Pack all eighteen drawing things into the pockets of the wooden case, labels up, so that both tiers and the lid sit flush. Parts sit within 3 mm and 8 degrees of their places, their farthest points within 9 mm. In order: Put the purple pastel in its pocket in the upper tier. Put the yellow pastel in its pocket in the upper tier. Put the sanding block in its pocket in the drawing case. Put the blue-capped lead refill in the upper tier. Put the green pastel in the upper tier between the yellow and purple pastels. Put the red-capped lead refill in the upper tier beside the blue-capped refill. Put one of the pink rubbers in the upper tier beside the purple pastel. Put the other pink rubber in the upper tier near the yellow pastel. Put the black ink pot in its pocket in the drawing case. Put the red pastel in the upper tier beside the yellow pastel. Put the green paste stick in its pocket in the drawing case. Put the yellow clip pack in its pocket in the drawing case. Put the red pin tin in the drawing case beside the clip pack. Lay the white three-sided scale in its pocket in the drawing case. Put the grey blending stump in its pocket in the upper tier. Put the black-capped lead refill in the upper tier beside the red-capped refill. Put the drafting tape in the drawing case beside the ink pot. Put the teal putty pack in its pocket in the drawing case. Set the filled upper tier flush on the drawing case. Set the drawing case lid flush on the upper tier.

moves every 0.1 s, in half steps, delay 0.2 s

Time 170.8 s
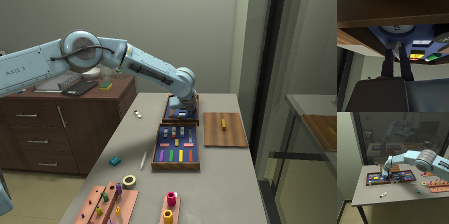C530 R518615453525582551403522513011e438537399

R500502500502500514500
R503504501504500527500
R504508500503500525500
R502508499503500516500
R500504500502500508500
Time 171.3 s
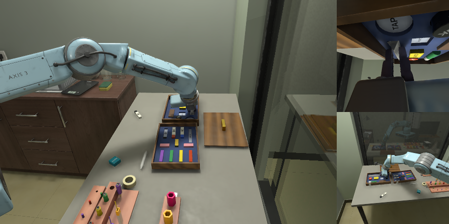C530 R518615453515586549401511512011e440544397

hold
hold
R501502502500500500510
R500502500500500500505
R500502500
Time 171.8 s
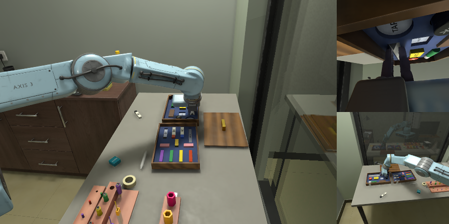C530 R518616453509586550401503512011e443551393

hold
R496500502
R496488500
R495476494
R485472478496500500500
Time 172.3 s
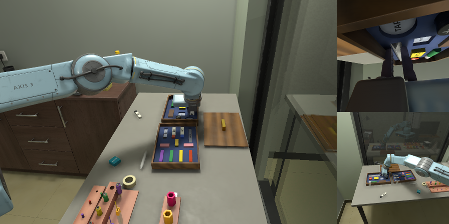C530 R518616453509586550401503512015e443551393

R475478461492500502500
R465482448488500503500
R456490432482500504500
R445496420479500503500
R443498414478500504500e466428511
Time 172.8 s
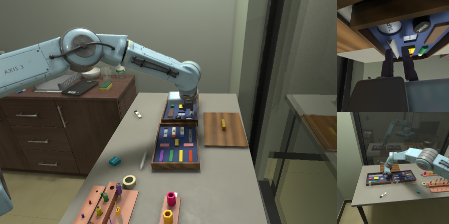C530 R513610445508589546401503512016e439533397

R442500412478500506500e467440511
R442500412478500506500
R441498410478500504500
R441500410476500505500
R442500412476500505500
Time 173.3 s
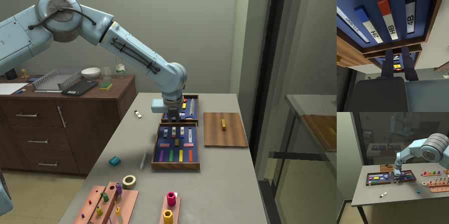C530 R499610425505595530401501511016e430514399

R442502412478500504500
R446500417480500505500
R452500425482500504500
R461502439486500502500
R472506458492500502500
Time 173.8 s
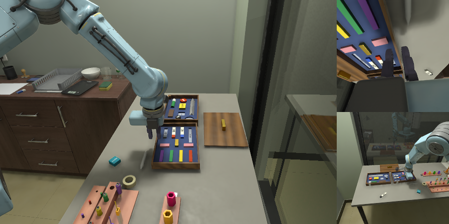C530 R481610399501600508401500511016e423503399

R485508476
R495504489
hold
hold
hold
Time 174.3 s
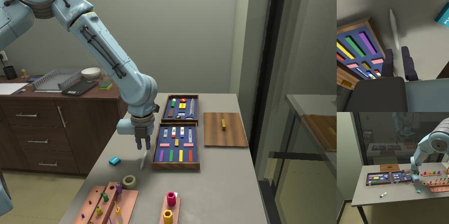C530 R475611389500600502401500511016e422500398

R497518493
R492536488497502499500
R496540491
R499530498
R499518498
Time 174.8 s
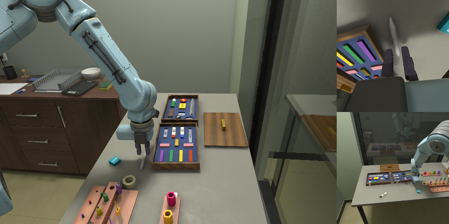C530 R474615387500600501401500512016e423502399

R500508500
R500502500
hold
R500500500500500500492
hold
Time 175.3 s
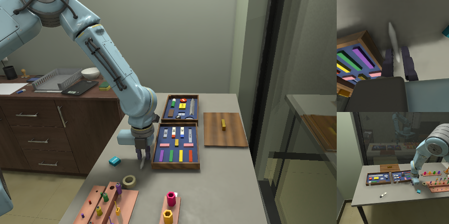C530 R474620387500600500401500512016e425505399

hold
hold
R500496500
R500484500500500500497
R501472502
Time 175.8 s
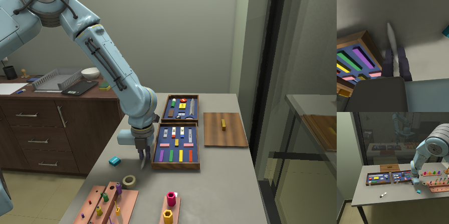C530 R474620387500600500401500512009e425505399

R512458508
R528452518
R553464537500498500500
R573484552500496500500
R582496559500496500500
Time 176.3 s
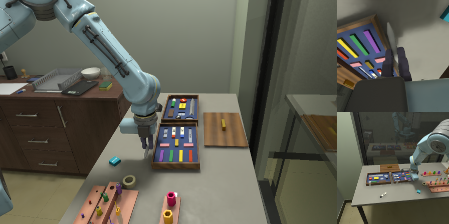C530 R478610390500600501401500512009e422501399

R583500556
R584502558500498500500
R582506559502496499500
R575510553502496499500
R561516542
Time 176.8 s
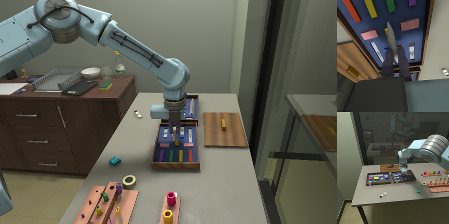C530 R501609406500600500400500509009e429516401

R539524528
R519526513
R506516504
hold
R500500500
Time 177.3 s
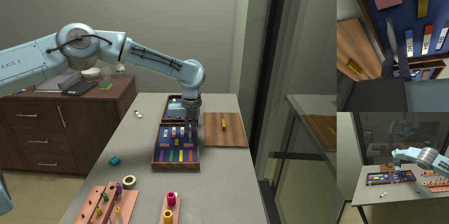C530 R512614414500600500400500507009e438534398

hold
R500502500500498500500
R500504500
R500508500500496500500
R500510500
R500510500
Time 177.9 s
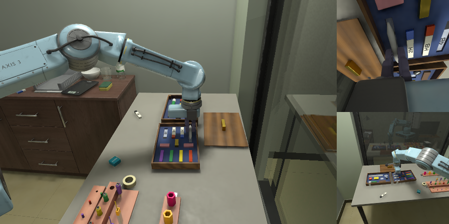C530 R512614414500600501400500507009e438534398

R500508500
R500506500
hold
hold
R500502500500500500505
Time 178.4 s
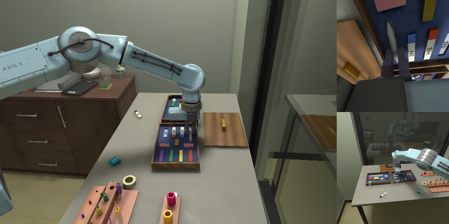C530 R512617414500600501400500505009e438536398

hold
hold
hold
R498500501
R497488503
R493474508500498500500
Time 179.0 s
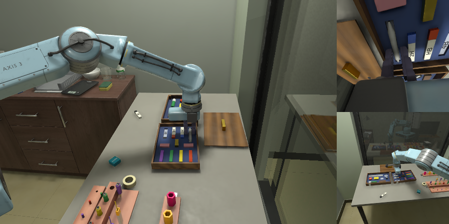C530 R512617414500600501400500505014e438536398

R475468523500492500500
R452474540500486500500
R434484557500480500500
R425492566500476500504
R423496567500476500500
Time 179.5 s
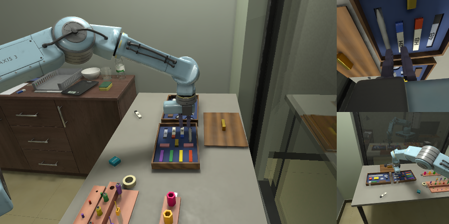C530 R508612417500600501400500501014e433529402

R421498567500476500500
R421498567500474500500
R419500568500474500500
R420500570500474500500e441488538
R422500569498474501500
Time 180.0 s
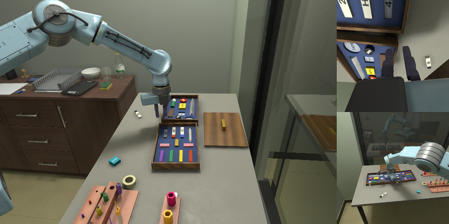C530 R485610437500600501403501476018e418519413

R431500561498478501500
R439500550500484500500
R457502535500492500500
R475506523500496500500
R490506511
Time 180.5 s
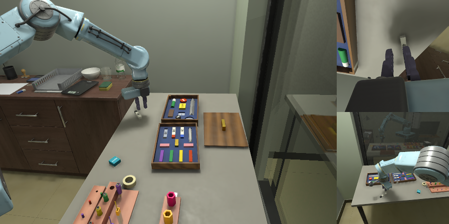C530 R465610454500600501410500456018e404517421

hold
hold
hold
R495518498501502502500
R489536496
